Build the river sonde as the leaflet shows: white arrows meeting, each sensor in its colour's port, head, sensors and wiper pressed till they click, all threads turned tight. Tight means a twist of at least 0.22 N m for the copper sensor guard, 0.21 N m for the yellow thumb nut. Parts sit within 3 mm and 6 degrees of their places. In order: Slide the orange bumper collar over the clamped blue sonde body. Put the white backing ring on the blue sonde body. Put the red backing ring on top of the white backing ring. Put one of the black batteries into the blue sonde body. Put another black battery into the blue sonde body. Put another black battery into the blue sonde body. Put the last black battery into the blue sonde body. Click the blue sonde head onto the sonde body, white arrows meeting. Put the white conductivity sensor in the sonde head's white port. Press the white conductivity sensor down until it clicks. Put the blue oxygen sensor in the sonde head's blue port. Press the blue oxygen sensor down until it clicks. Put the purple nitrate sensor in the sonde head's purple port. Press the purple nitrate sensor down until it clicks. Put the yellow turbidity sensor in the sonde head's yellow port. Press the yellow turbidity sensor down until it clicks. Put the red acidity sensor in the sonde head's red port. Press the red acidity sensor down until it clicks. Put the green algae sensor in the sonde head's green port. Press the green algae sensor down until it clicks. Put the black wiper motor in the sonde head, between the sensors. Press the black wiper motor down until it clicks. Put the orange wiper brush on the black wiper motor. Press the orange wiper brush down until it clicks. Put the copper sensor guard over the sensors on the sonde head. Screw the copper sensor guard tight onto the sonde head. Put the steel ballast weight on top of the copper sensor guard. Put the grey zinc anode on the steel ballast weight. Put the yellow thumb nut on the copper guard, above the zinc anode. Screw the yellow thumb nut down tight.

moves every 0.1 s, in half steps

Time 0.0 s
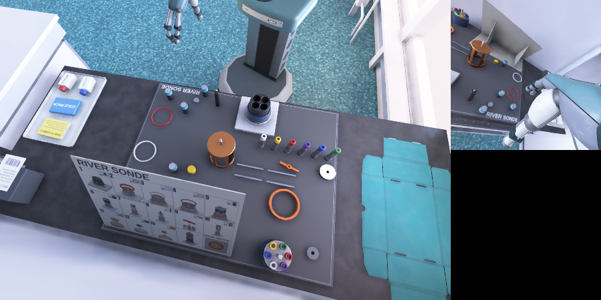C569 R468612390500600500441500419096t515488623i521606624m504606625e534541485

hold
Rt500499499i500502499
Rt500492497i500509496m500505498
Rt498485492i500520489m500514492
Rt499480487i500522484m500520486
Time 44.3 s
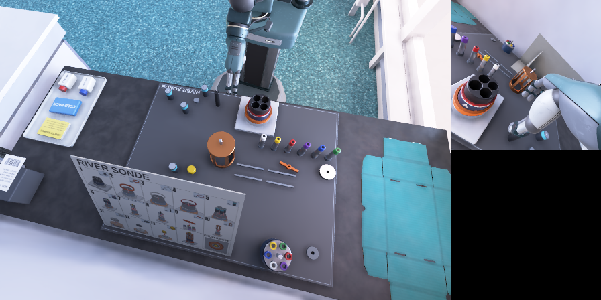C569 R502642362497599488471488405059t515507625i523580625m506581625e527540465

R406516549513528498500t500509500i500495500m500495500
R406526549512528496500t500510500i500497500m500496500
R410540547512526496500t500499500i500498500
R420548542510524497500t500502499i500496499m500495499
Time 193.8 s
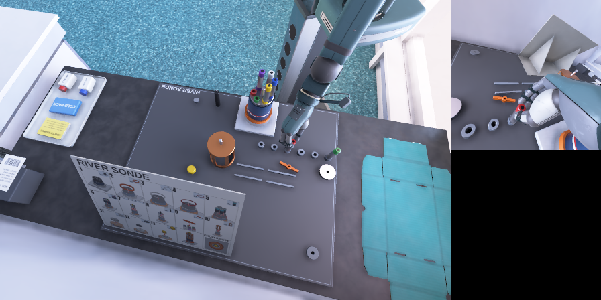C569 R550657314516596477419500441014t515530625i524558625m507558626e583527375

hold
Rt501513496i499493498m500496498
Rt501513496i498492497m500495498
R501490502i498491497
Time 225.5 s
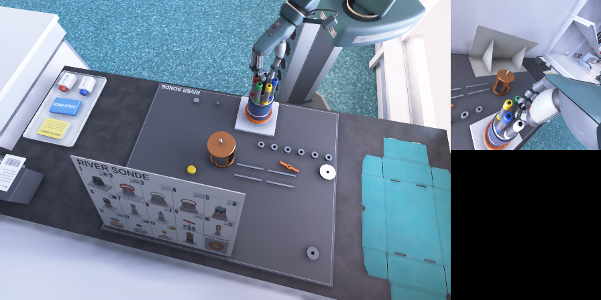C569 R525618350505597477405497468011t516532624i524559626m507558626e602509412

R500498500t501500500i500499500m500499500
R500496500t500498500i500502500m500502500
R500494500t500496500i500505500m500505500
R500486500t499494499i500509499m500510499
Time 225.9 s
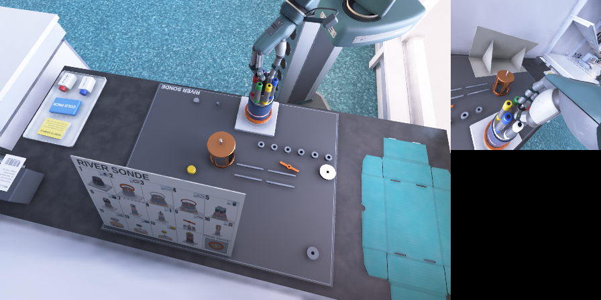C569 R525617350505597477405497468018t516529625i524562626m507561626e603509412

R500478500
R503484501t499499500i500504500m500505500
hold
R500500500i500499500m500499500
hold
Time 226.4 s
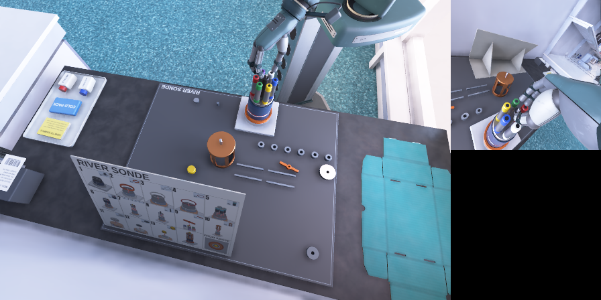C569 R526615351505597477405497468026t515526624i524568626m507568626e605509414

R499500498502498499500t500506500i500494500m500494500
R499500498512488501500i500495500
R498498496519478502500i500495500m500495500
R500498496520474504500t500505500i500494500m500494500
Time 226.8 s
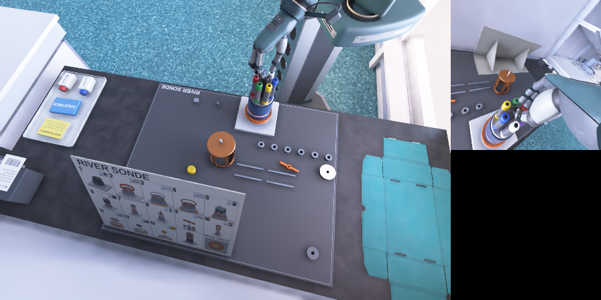C569 R525615350506599485408499460016t515532624i524563625m507562626e604509413

R502498495517474507500t500504500m500494500
R503500496516472510500t500504500i500494500m500494500
R503500496514474511500t500505500i500494500m499494500
R501500497510484506500t500505500i500494500m500494500
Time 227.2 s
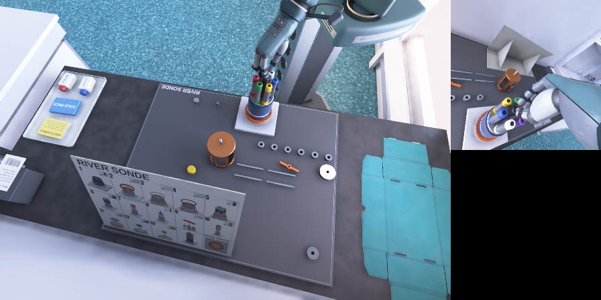C569 R526615350501600499418500442005t515536625i524556626m507555626e603509412

Rt500505500i500494500
R500506500t500505500
R500512500t500504499i499496499m499497499
R500516500t500508498i499495498m499496498
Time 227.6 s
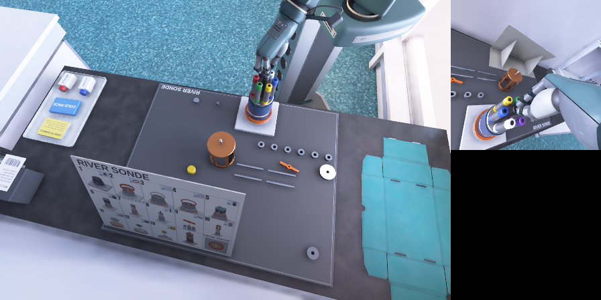C569 R525616350500600500420500440000t515541625i524551626m507551626e603509412

R500516500t500507498
R502518499t501507498m500495498
R500520500
R497518499t501507498i499499500
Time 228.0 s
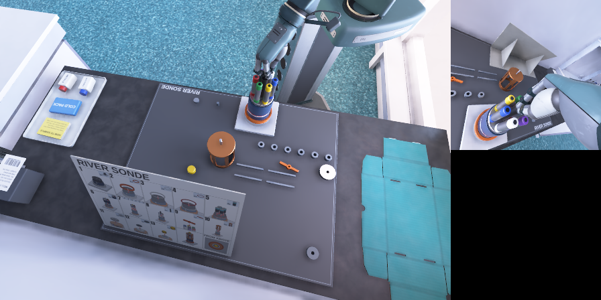C569 R526618350500600500420500440000t515542624i523546624m506548624e601509411

R500522500t501508497i499499500m500497499
Rt501510497i499499500m499497499
Rt501512496i500499500m499496499
R498512501t502513495i500498499m499496498
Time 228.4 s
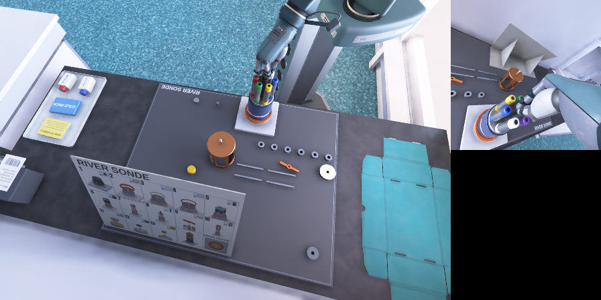C569 R526618350499600500420499440000t514541625i522545624m506546624e601510410

R498504501t502514495m500496498
R498492501t501515495i499497499m500495498
R500482500t501516494m500495497
R497476499t501516493i498496498m499494497
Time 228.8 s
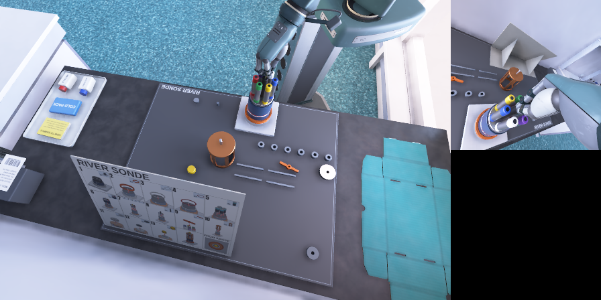C569 R526617350500600500420500440000t516543625i523546624m506546625e602509412

R497478499t501517493i498494497m499493496
Rt499500500i500503501m500504501
R500496500t500505498i499500499m500501499
Ri499499499
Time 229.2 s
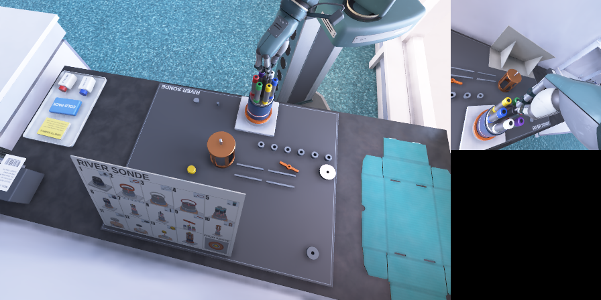C569 R525614350500600500420500440000t515543624i524550625m506549625e604509413

Rt501511496i498495498m500497498
Rt502518493i497492497m499493497
Rt501516494i497492497m500496498
Rt501509496i500501500m499495496
Rt500486503i501521504m498489483
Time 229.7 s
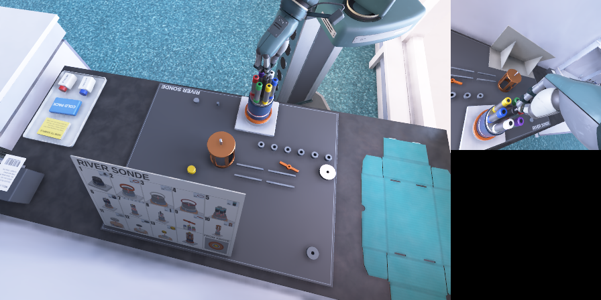C569 R525614350500600500420500440000t516546623i524552626m506548623e604509413

Rt498465503i497542502m498489466
Rt497451501i493548498m499496457
Rt500460499i492534495m500505469
Rt502473497i494519495m501505486
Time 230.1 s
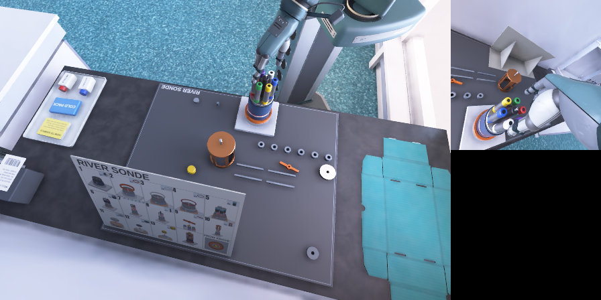C569 R525614350500600500420500440056t515499626i518599626m504542578e604509413

Rt502486498i497509497m501502496
Rt500491498m501501497
Ri499503499m501501497
R502498499t499506500i499494501
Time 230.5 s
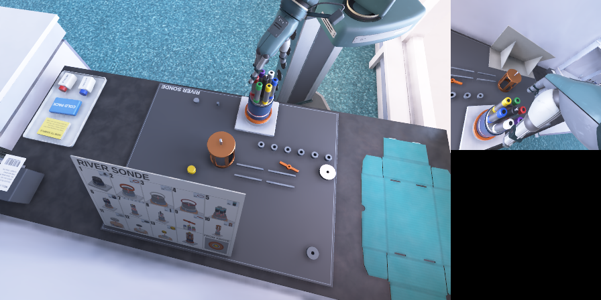C569 R526614350500600500420500440071t516489623i516605624m505544575e604509413

R504486494500500500500t499511501i499489501m501500499
R505478488498498501500t500515501i500487501
R512488474496496500500t500513500i500488500
R520506459495496498500t500512500i500487500
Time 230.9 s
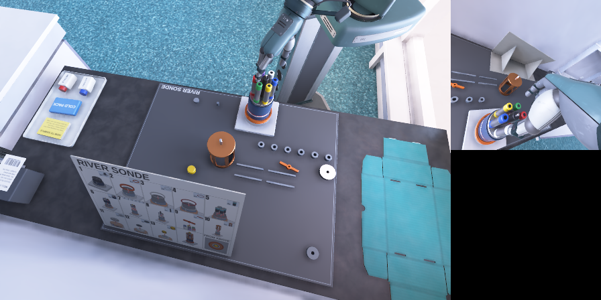C569 R528611346500600498421499439047t515505624i515589625m506544574e605509413

R524526445495494498500t500513500i500487500
R530542438493492499500t500513500i500488500
R532556435491492500500t500511500i500488500
R534564434491492500500t500509500i500489500
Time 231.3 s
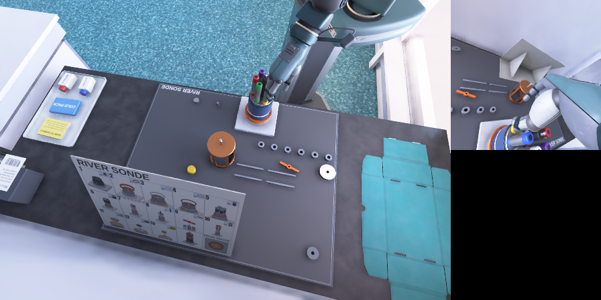C569 R533621333501600493424496435025t515519624i515574625m506544574e599510406

R534568434490492498500t500508500i500495500
R534570434490494498500t500502500i500496500
R532572435490494498500t500503500
R531572437490494498500t500503499i500494499
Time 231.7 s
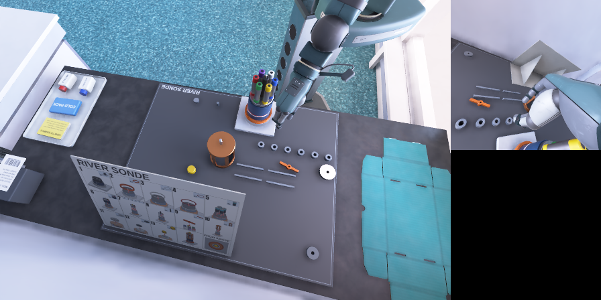C569 R540636319503599487428493431017t515524625i515569625m506543574e590516392

R531574437492494497500t500500499i500499500
R532574439492494497500t500501500
R532574439490494498500
R530572443490496498500
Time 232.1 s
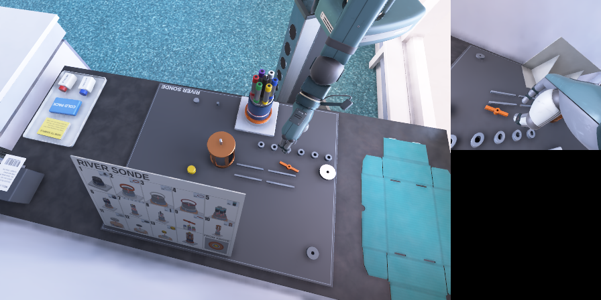C569 R546653306506598481431490428016t515525624i516568625m506543574e584525376

R524566450492498497500
R521558461494498496500
R514546475495498498500
R508536485
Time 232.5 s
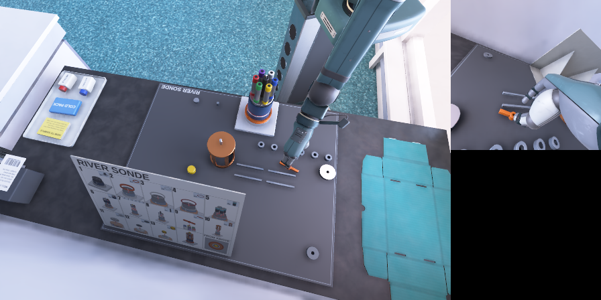C569 R550664298508597478432489428015t515526624i516568625m506543574e581535365

R503520492
hold
hold
hold
R501512502502500499500
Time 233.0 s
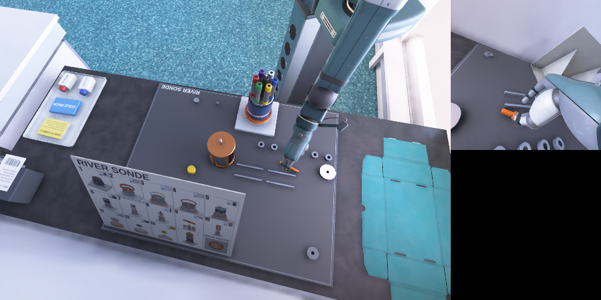C569 R550666298508597477432489428015t515526624i516568625m506543574e580538363

R503524505505500497500
R502528504
R501526502
R500522500
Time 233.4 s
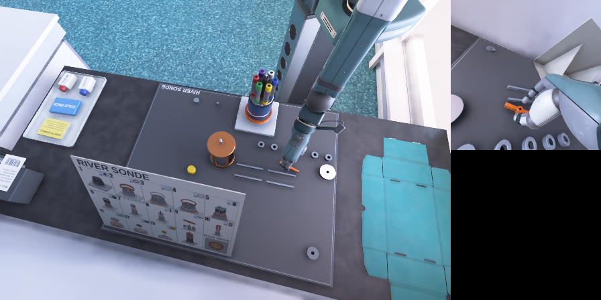C569 R550671299509598480432491428015t515526624i516568625m506543574e579541360

R500516500
hold
R500502500
hold
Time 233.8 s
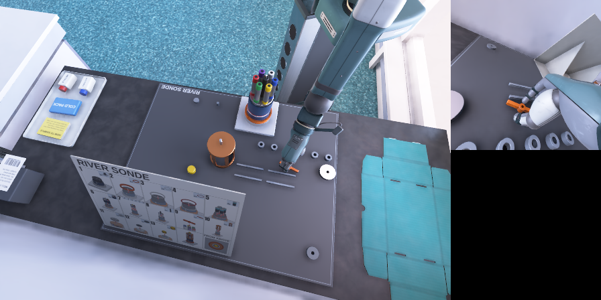C569 R550674298509598480432491428015t515525624i516568625m506543574e578543359

hold
Rt500505500i500495500
hold
Rt500505500i500495500
Rt500504500i500495500
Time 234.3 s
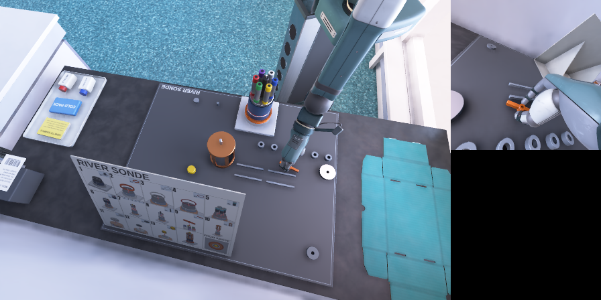C569 R550674298509598480432491428008t515530624i516563626m506543574e578543359

Rt500504500i500495500
Rt500504500i500494500
Rt500504500i501494500
Rt500504498i501495498
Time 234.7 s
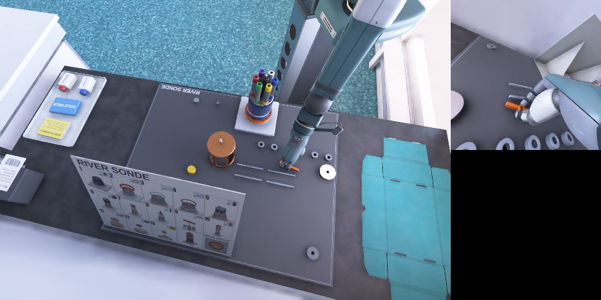C569 R550674298509598480432491428004t515533625i516559626m506543574e578543359

Rt501509497i502491496m500500497
Rt501513495i502487494
Rm500500497
Ri501489496m500500497
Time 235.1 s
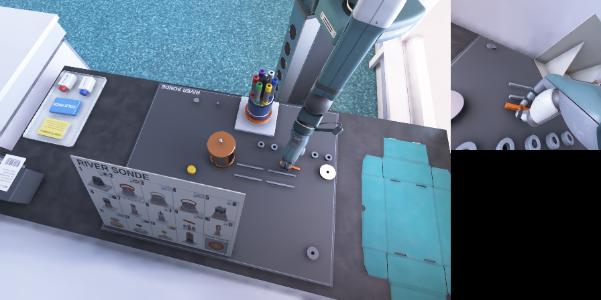C569 R550674299509598480432491428003t515533624i516558625m506544571e578543359

R500496500m500500497
R500480500m500500497
R499460503
R495442513500502500500m500500497
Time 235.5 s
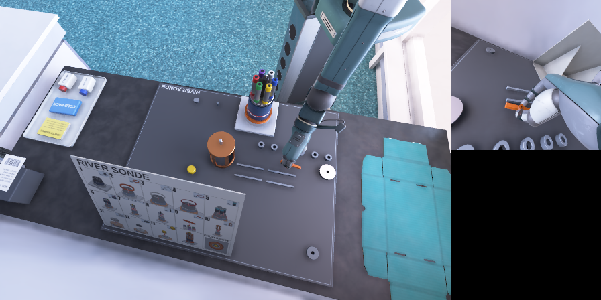C569 R550668299509598480431491428003t515533624i516558625m507544568e579539361

R489430523500504500500
R482420536500508500500
R478414546502510499500m500500497
R477414552502510499500
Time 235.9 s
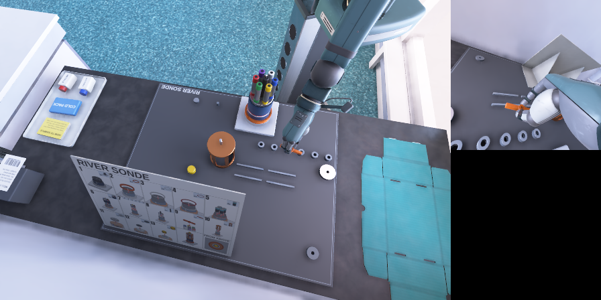C569 R546650308508597479427491432003t515534624i516558625m507544565e584526374

R475414553500512500500
R472414552500512500500t502512496m500501498
R471412554502512499500
R471414554502512499500
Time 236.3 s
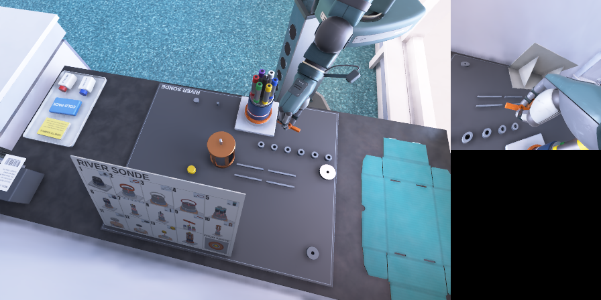C569 R541631319506597478421491439003t515534624i516558625m507545562e591515392

R472414556502512499500
R470418557500514500500
R469422563500516500500
R464436571502518499500
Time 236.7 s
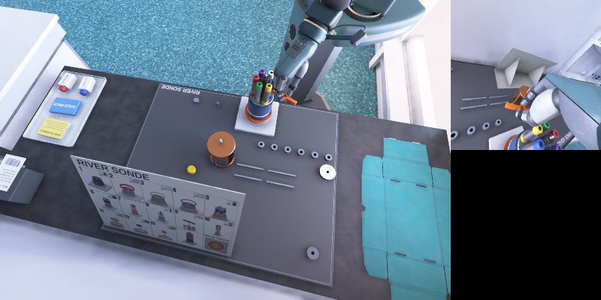C569 R535613332503597477415491448003t515534624i516558625m507545562e602510408

R460456580502520499500
R460478578502520499500
R463494570501518502500
R472508552501514502500
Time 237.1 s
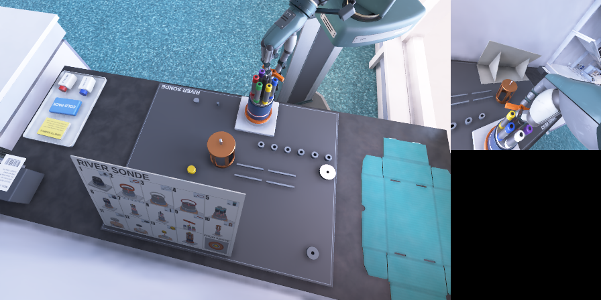C569 R528609347500597477409491461003t515534624i516558625m507545562e608509416

R481516534502510499500
R489514519
hold
R497502504501500502500
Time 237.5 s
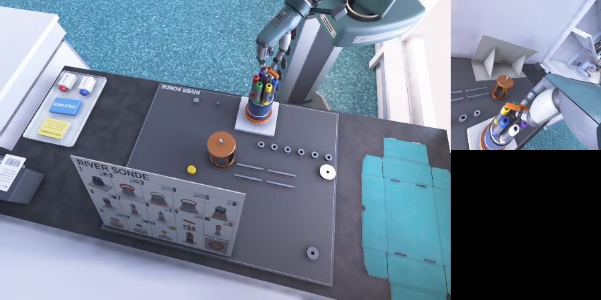C569 R526612350500598478407492463003t515534624i516558625m507545562e608509416

hold
R498500501
hold
R498506501
R497512499
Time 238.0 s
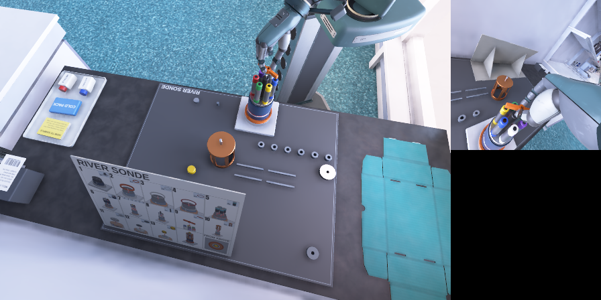C569 R526612350499598478407491463003t515534624i516558625m507545562e607509415

R497514499
R499512498
R500512500
R500514500
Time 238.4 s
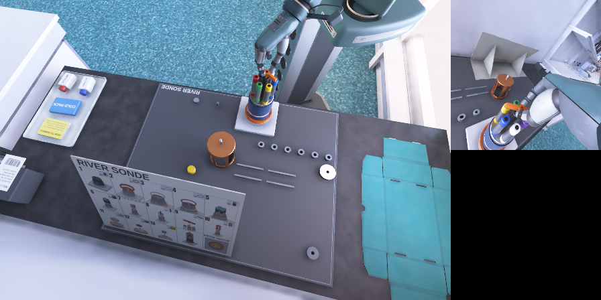C569 R525615350500598478407491463003t515534624i516558625m507545562e605509414

R500514500
R500510500
R500506500
hold
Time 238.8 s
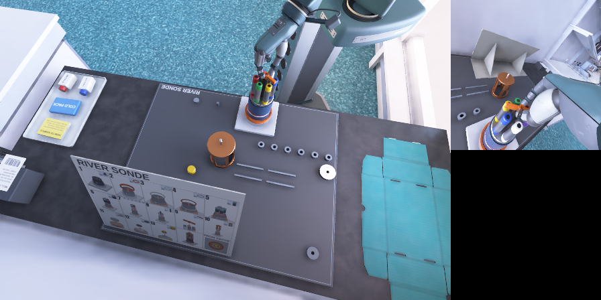C569 R525617350499598478407491463003t515534624i516558625m507545562e603509413

hold
hold
Rt501506498i501494498
R500498500t500499500i500499500
R500496500t500498500i500502500
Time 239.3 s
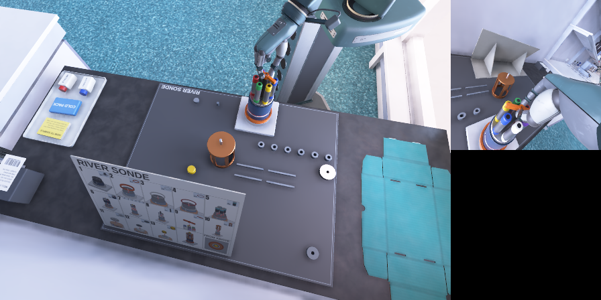C569 R525617350500598478407491463004t515533624i516559625m507545562e603509413

R500496500t500496500i500504500
R500492500501500497500t500493500i499509500m500500502
R497488499504500494500t500492500i499509500m500497504
R487486495504502494500t500495500m500500506
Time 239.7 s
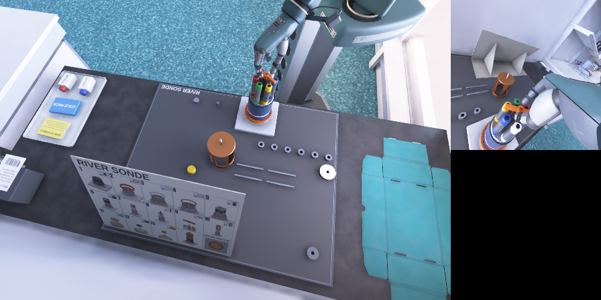C569 R525616350502598479407494463014t515526624i515566625m507544564e604509413

R479488493504502494500m500498506
R475492490505502493500m500500506
R476500492505502493500m500500502
R485506496m500500502
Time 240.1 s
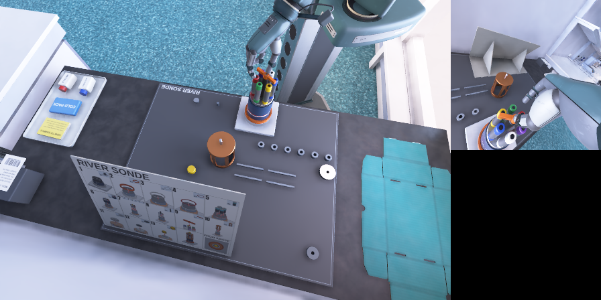C569 R521614348507598483406500465017t515524624i515569625m507543571e601510411

R495512498m499500502
R500514500t500500501
R500522500m500500502
R500526500m500501502
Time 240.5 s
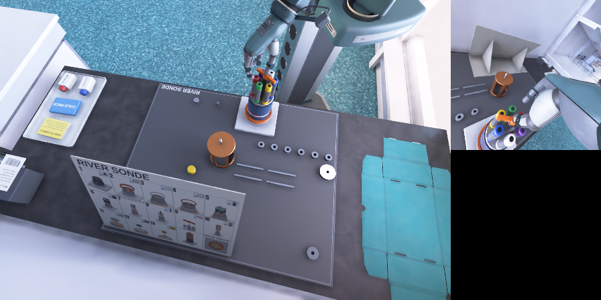C569 R520615348507598483406500465018t515523624i515570625m506543572e599510410

R500530500t500501501
hold
hold
R500524500t500501501
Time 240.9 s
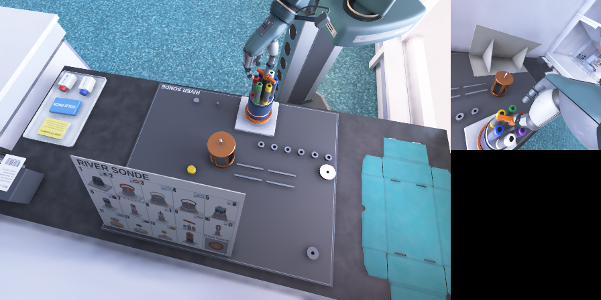C569 R520615348508598483406501465018t515524624i515570625m506543574e599510410

R500516500
R500504500
R500492500
R500490500
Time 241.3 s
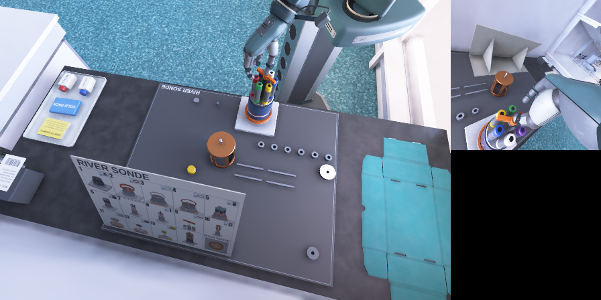C569 R520614348508598484406501465017t515525625i515570625m506543574e600510410

hold
Rt500500499
hold
hold
Rt500495501i501505502m500500505
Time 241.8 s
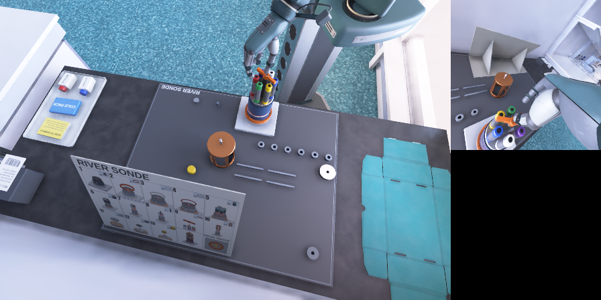C569 R520613348507598483406500465017t515525624i515570625m506543574e600510411

Rt500485502i500517502m499504521
Rt500472501i503526501m498525543
Rt500469498i506527498m499548545
Rt500476497i506519497m500557529
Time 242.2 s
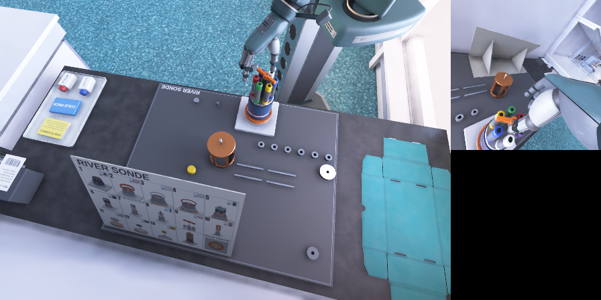C569 R520613348507598483406500465064t515500626i518595627m504564616e600510411

Ri506511497m502538509
Rm502521501
Rm501508500
R500498500i501501500
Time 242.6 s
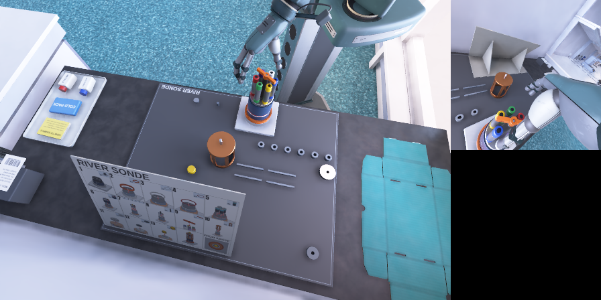C569 R520613348507598483406500465096t515488623i523606624m506605626e600510411

R496484497500498500500
R492472488501496502500
R482478473504492503500
R471492459505488502500
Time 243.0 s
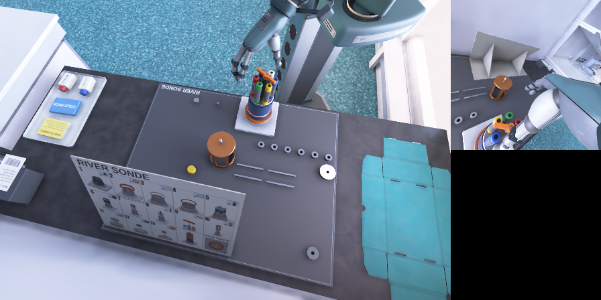C569 R518609345506599484408500462096t515488623i524606624m506606626e600510410

R460510442508486503500
R455524431508482503500
R454538429507482505500
R455548431505482506500
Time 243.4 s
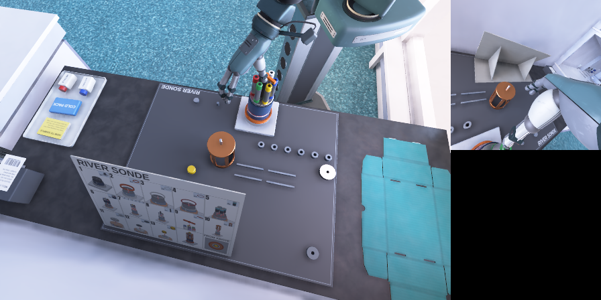C569 R508614332506599491413501450096t515488623i524606624m506606626e587514400

R455556433505484506500
R457562436505484506500
R458564438505486506500
R462562441504486504500
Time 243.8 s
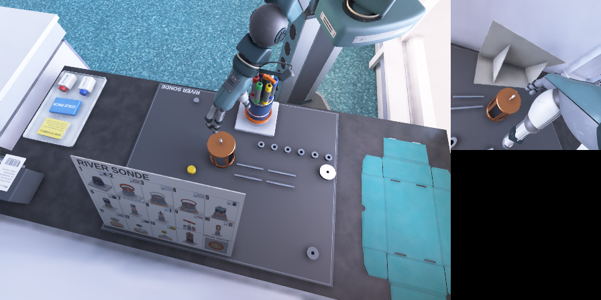C569 R498627318503600497420501440096t515488623i524606624m506606626e574524387

R469558451504488504500
R474552461503490505500
R482542473
R492532484499498503500
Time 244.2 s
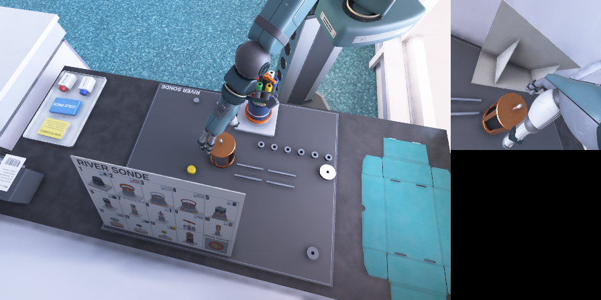C569 R492638310501600500424501435096t515488623i524606624m506606626e566534379

R496518493
R499506498
R500500500500500500500
hold
hold
